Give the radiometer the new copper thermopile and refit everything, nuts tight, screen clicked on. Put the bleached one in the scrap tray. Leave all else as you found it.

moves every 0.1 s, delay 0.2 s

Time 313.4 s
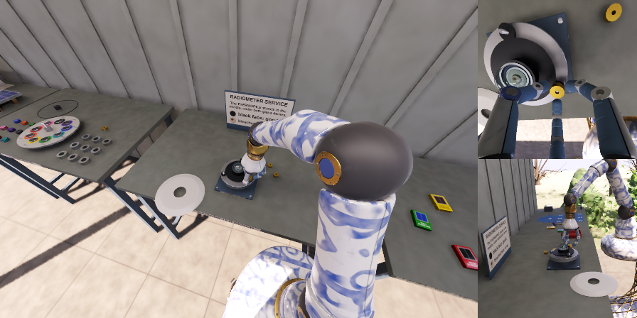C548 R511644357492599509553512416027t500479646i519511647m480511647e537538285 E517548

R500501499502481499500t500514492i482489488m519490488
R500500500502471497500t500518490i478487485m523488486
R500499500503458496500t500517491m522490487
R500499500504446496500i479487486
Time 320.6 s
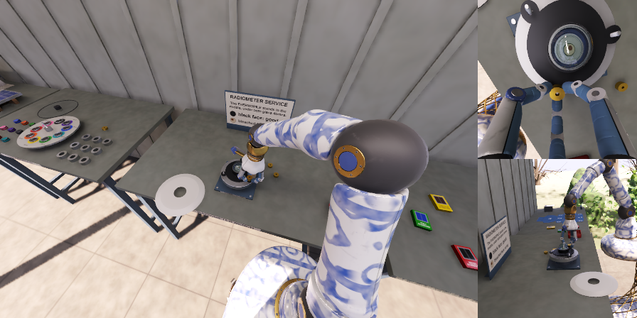C548 R511645357492599509585502553019t500483647i515509647m485509647e544539288 E517548

R501500501505440495500
R501500501505440495500e517505506
R501500501505441496500
R501500501505441496500t500513494i484491491m517488490
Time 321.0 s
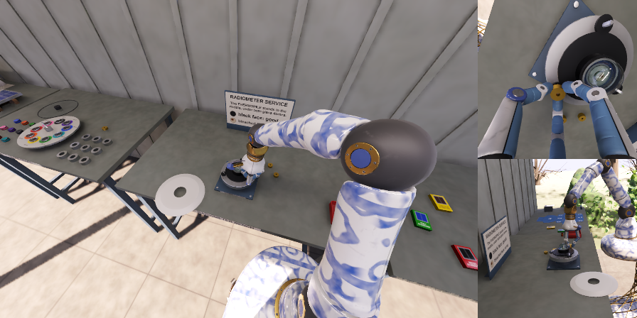C548 R511645356492599509511492599018t500484646i515508647m485509647e549540290 E517548

R500500501505440495500
R500500501505440495500
R500500501505441495500
R500500501505441496500
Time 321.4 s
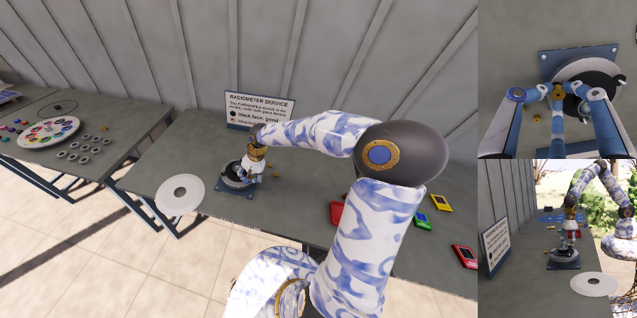C548 R511645356492599509430488570018t500484646i515509647m485509647e556542292 E517548

R500500501505441496500e521512510
R500500501505440495500
R500500501505441495500i485491491m518488488
R500500501505441496500
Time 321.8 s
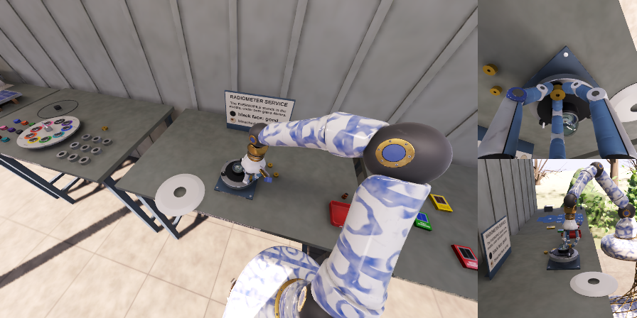C548 R511645356492599508401493488018t500484646i514509646m484509648e564546295 E517548

R500500501505440496500
R499500500505441496500e520518511
R499500500505445496500i487491492
R499500500503466498500
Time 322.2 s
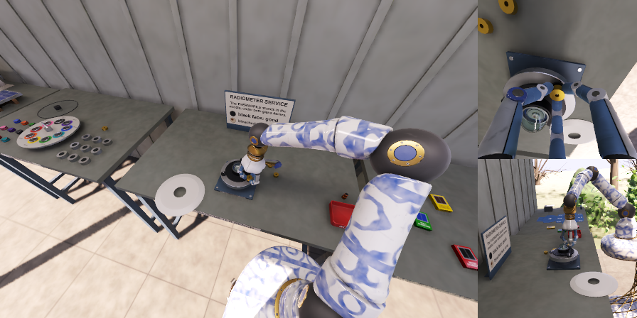C548 R511645357492599508447503415018t500484646i513509645m484508648e572552299 E517548

R499500500501488499500
Rt500511495i490492495m516491491
Rt500513494i488492494m518490490
Rt500510495i490493495m514492492
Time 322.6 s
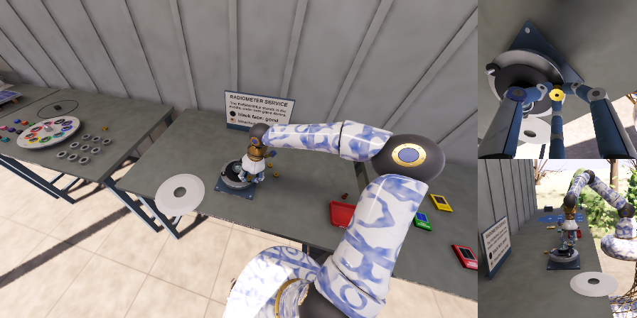C548 R511645357492599509496508400018t500483647i514509645m484508647e577557302 E517548

R500500500500502501500t500504499i496498499m505497498
R500499500500506501500t500499500i500501500m499500500
R500498500499516501500t500499500i501501500m499500500
R500498500498528502500t500498499i501501499m498500499
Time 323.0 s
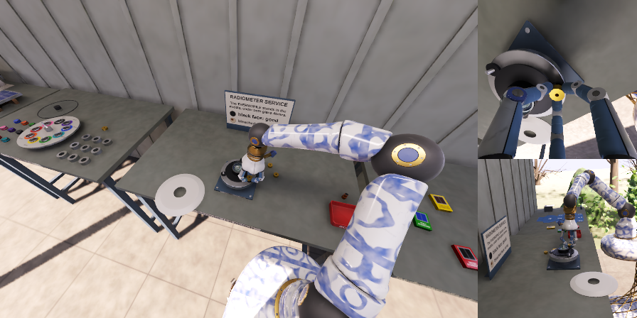C548 R511645357492599509496508400018t500483647i514508645m484508647e577557302 E517548

R500497500497543504500t500498499i501502499m498500499
R500497500496553505500t500495500i503503500m496502500e485485490
R500497500495558505500i505503500m497502499
R500498500495560505500i504502501m498502500
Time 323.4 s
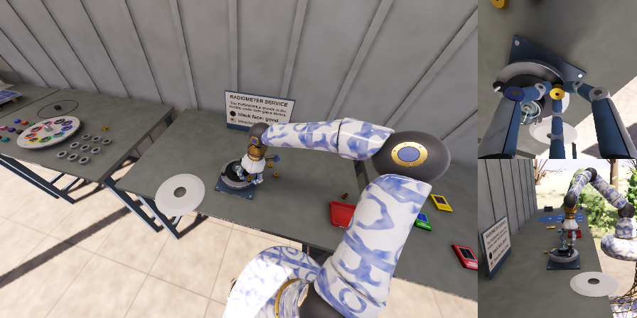C548 R511644357491599509456504410024t500481646i517510645m481510647e573553299 E517548

R500498500495559504500i501500501
R500499500495559505500m501500500
R500499500495559505500
R500500500495559505500e485493493
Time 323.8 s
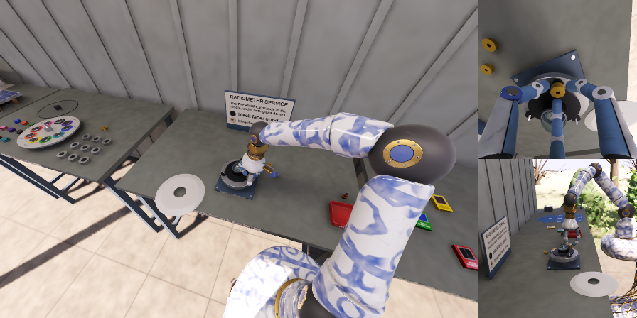C548 R511643357492599509403494477032t500477647i521512646m479512647e564546295 E517548

R500500500495560505500
R500500500495560505500i501500500
R500499500495560505500
R500499500495559505500
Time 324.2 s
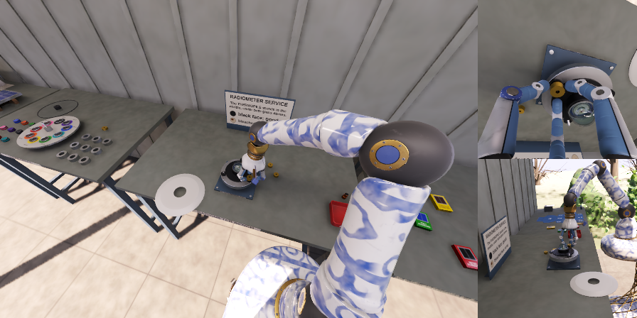C548 R511643357491599509422488561031t500477647i520512647m480511647e557542292 E517548

R500500500495559505500
R500500499495560505500
R500501500495559504500
R500502500495559504500
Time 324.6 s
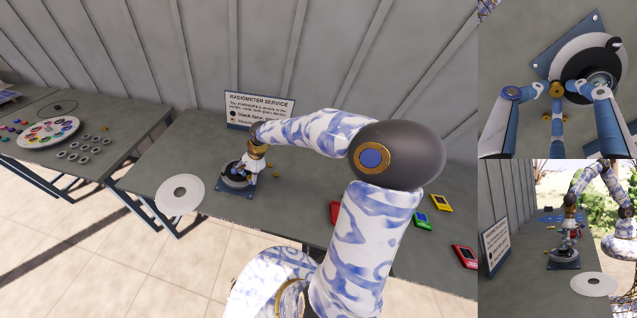C548 R511643357491599509500491600031t500477647i521512647m480511647e550540289 E517548

R500502500495559505500e492498498
R500502499495560505500
R501502500495559505500
R500502500496555504500
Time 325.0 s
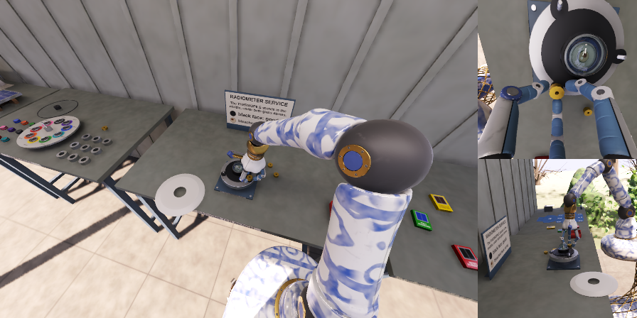C548 R511644357491599509578501563031t500477647i521512647m480511647e545539288 E517548

R500501500498535502500
R500500500499513501500
R500500500
hold
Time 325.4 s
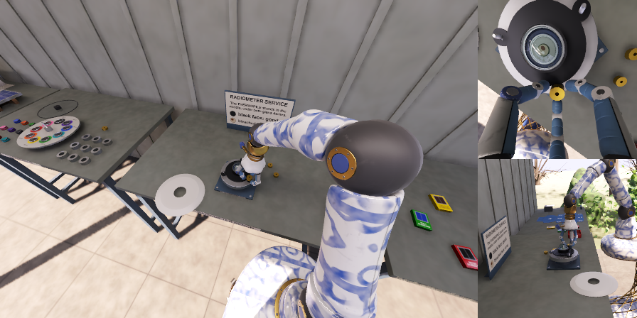C548 R511645357491599509599509494031t500477647i521512647m480511647e541539287 E517548

Rt500503500i498499500m503499500
R500500500500497499500t500506500i493496500m505498500
R500500500501494499500i491495500m505497500
R500499500502484499500t500506500i495498500m505497500
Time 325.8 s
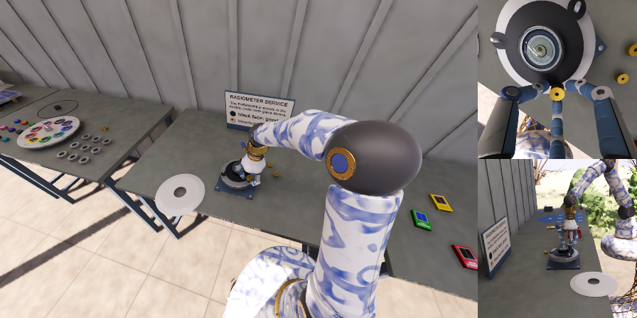C548 R511645357491599509599510492030t500477647i520512647m480511647e541539287 E517548

R500499499502471498500t500501500i498499500m501499500
R500500499503457496500t500506497i494496496m507496496
R501500500504446495500t500511494i487492492m513493492
R501500500505442495500t500514493i483488489m518492490e514502504
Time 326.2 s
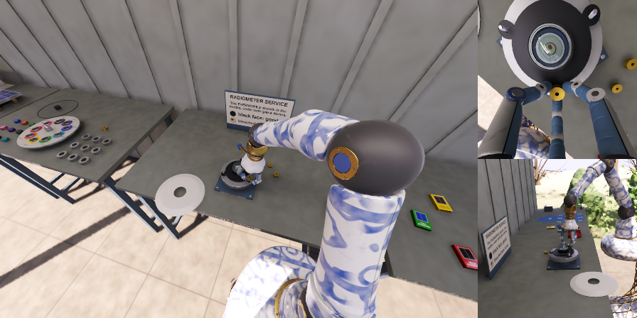C548 R511645357491599509599508510021t500481648i515509648m483509648e542539287 E517548

R501499500505441496500
R501499501505440496500
R500499501505441495500m517495492
R500499501505441495500i484488490
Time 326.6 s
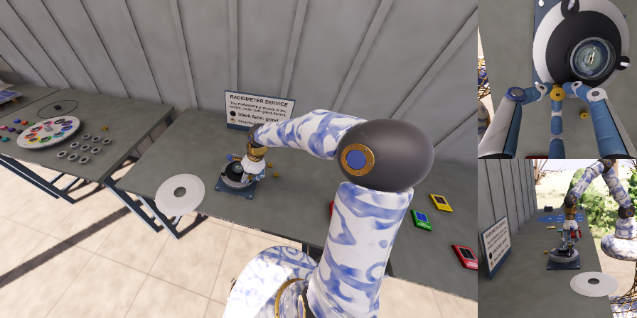C548 R511645356492599509553497584018t500483646i515509647m485507646e547540289 E517548

R500499501505441495500
R500499501505440495500
R500499501505440495500e518507507
R500500501505440495500
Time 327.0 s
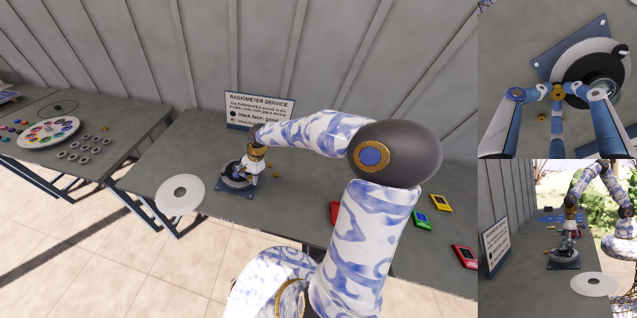C548 R511645357492599509468489594018t500483646i515509647m485508646e552541291 E517548

R500500501505440496500
R500500500505440496500
R500500500505441495500t500512495i485487490m518495491
R500500500505440495500e520513510
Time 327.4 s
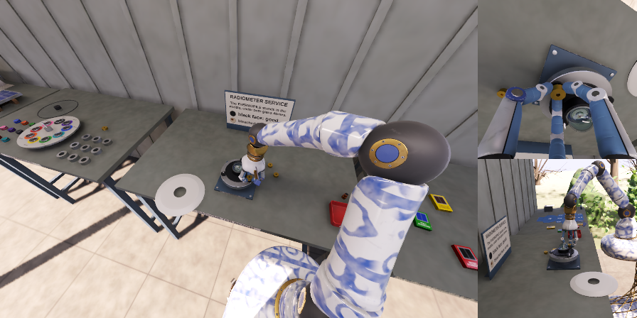C548 R511645357492599509406489532018t500483646i515509647m485508647e560544294 E517548

R500500500505441495500
R500500500505440496500
R500500500505441496500
R500500500505441495500
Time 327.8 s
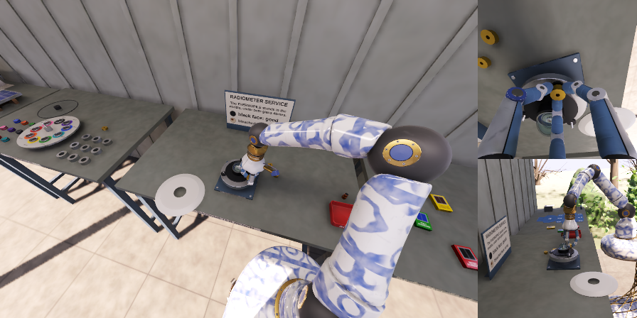C548 R511644357492599509416498447018t500483646i515509646m485509647e568549297 E517548

R500500500505445495500e518518511
R500500500503465498500
hold
hold
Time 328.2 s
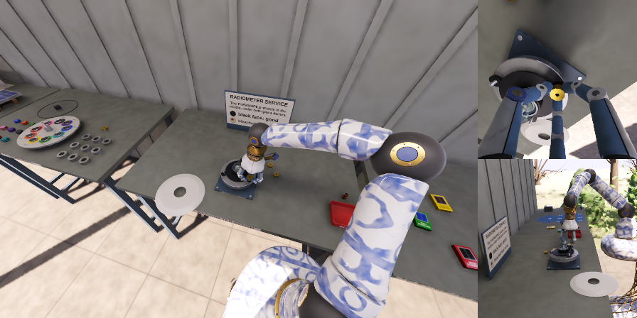C548 R511644357492599509485508401018t500483647i515508646m485509647e576557302 E517548

hold
R501500500500502500500t500507497i492494496m509497495
R501499500500506500500t500501500i499500500m500499500
R501498500499516501500t500499500i501501500m499500500
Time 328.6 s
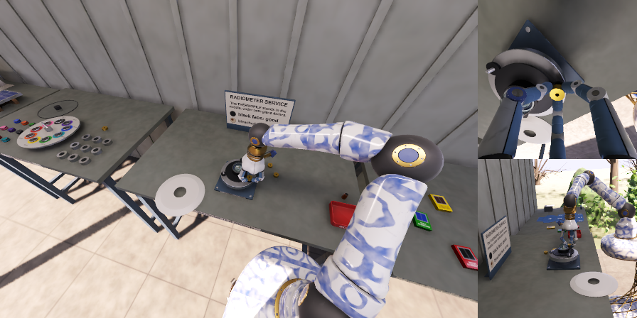C548 R511645357491599509497508400018t500483647i515508646m485509647e577558303 E517548

R500497500498528503500t500498500i501501500m499500500
R499497500497543504500t500497500i502501500m499500500
R500497500496554504500t500497500i502502500m498501500
R500497500495558505500t500496500i504503500m496502499
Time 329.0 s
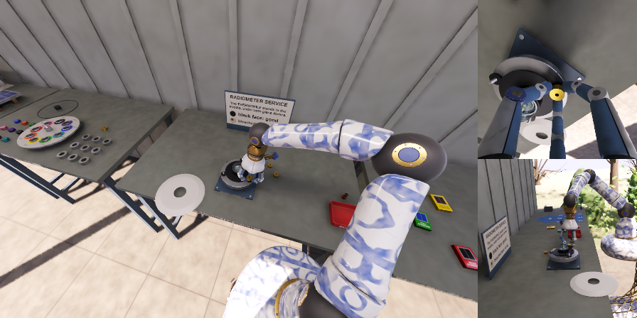C548 R511644357492599509473506404022t500481647i517508646m483511648e575555301 E517548

R500498500495559505500i503503500m497501499
R500498500495560505500i502502500
R500499500495560505500e483489491
R500499500495560505500
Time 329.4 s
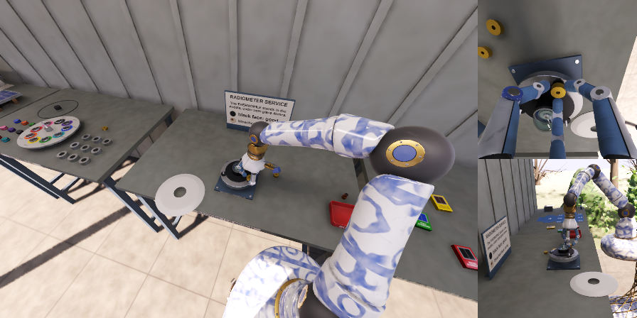C548 R511643357492599509411497455030t500477647i520511646m480512647e567548296 E517548

R500500499495560505500
R500500499495559505500
R500500500495558505500
R500499501495559505500
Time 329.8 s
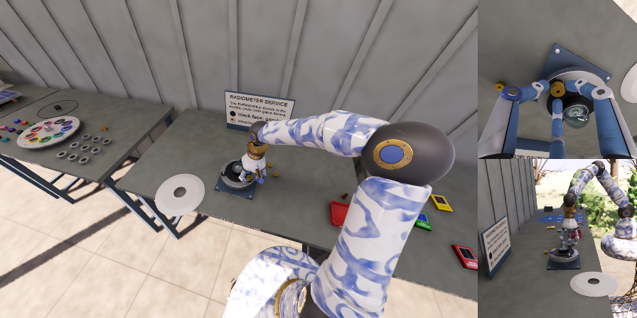C548 R511643357491599509410488543031t500477647i520512646m479512647e559543292 E517548

R500499500495559504500
R500500499495560504500e488496495
R500500500496560505500
R500500500496559505500
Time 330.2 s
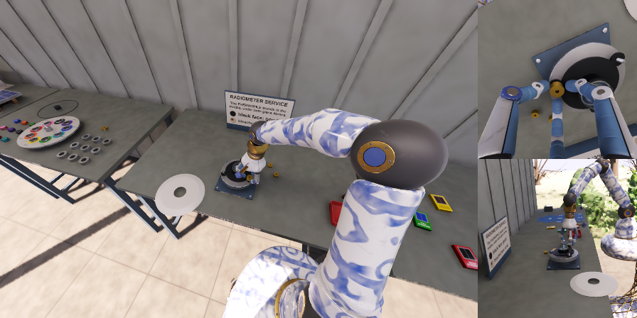C548 R511643357491599509477490597031t500477647i520512646m479512647e552540290 E517548

R500499500495559505500
R500501500495559505500
R500502500495560505500
R500502499495558504500
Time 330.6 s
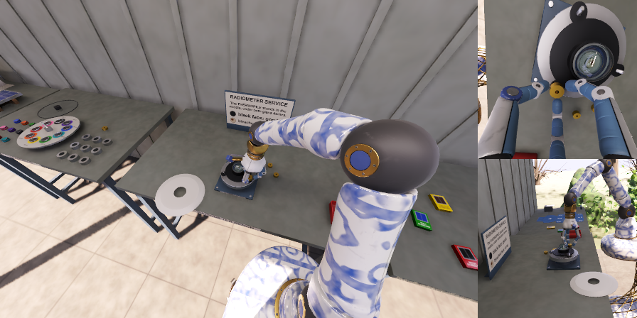C548 R511643357491599509561498579031t500477647i520512646m479512647e547539288 E517548

R500502500495559504500
R500502500496559505500
R500502500496556505500
R500501500497534503500
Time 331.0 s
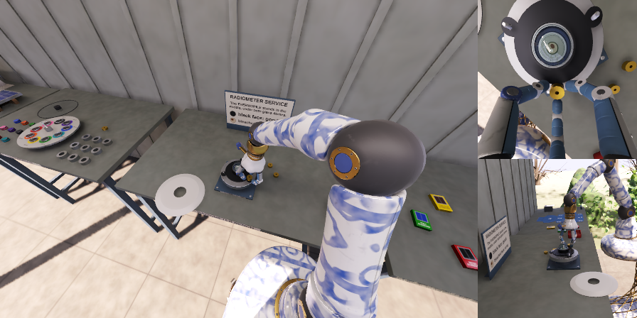C548 R511644357492599508600508503031t500477647i520512646m479512647e541539287 E517548

R500501500499512501500
hold
R500500499500500499500
hold
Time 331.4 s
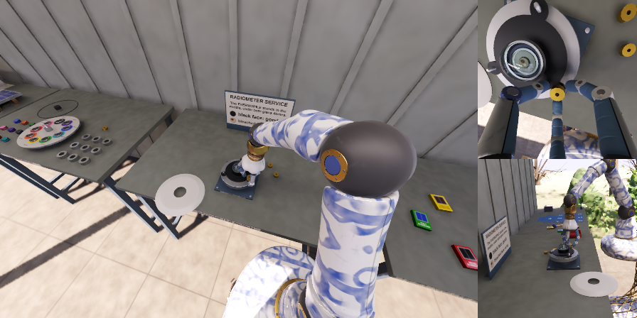C548 R511645357491599509586512451031t500477647i520512646m479512647e539539286 E517548

hold
R500499500500498500500t500504499i498499500m503499500
R500499500501494500500t500506499i493496500m507496500e505500501
R500499500501484499500t500506500i491495501m509495500
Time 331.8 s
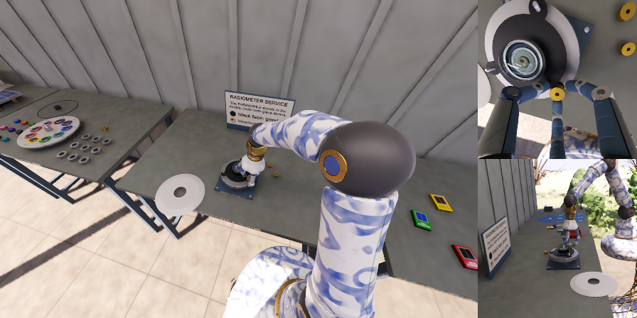C548 R511645357492599509586511451031t500477647i520512646m479512647e539539286 E517548

R501500500502472498500t500505500i496498500m505497500
R500500500504457497500t500501500m502499499
R500500500504447496500t500505497i494495495m508496495
R500501500505442495500t500510495i487491492m514493492
